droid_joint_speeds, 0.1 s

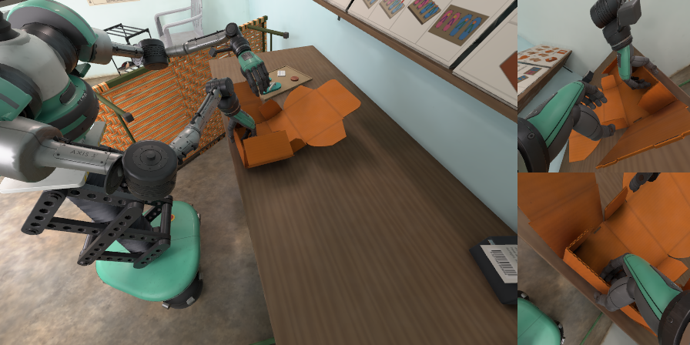R joints 75 16 -79 84 52 -80 53, 511 37 822, -30 -7 -95, 92 23 -31, 28, tips 16 26 123, 21 67 124, 4 71 124, -12 69 122, -28 71 109. L joints 58 39 -36 73 102 -71 -73, 607 168 927, 23 -32 -92, -10 93 -35, 48, tips 15 -15 125, 21 -78 126, 4 -78 125, -12 -78 122, -27 -81 110. Torso joints 232. Base. Camera 476 -617 1369, 10 66 -75, 98 -20 -4

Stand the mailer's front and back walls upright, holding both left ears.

[0.00, 0.00, 0.00, 0.01, 0.00, 0.00, 0.00, 0.64, 0.000, 0.000, 0.000, 0.000, 0.009, 0.000, 0.000, 0.000, 0.000, 0.000, 0.000, 0.000, 0.000, 0.000, 0.000, 0.84, -0.86, -0.64, -1.40, -0.61, -0.47, -0.19, 0.50, 0.000, 0.000, 0.000, 0.000, 0.000, 0.000, 0.000, 0.000, 0.000, 0.000, 0.000, 0.000, 0.000, 0.000, 0.000, 0.000, 0.000, 0.000, 0.00]
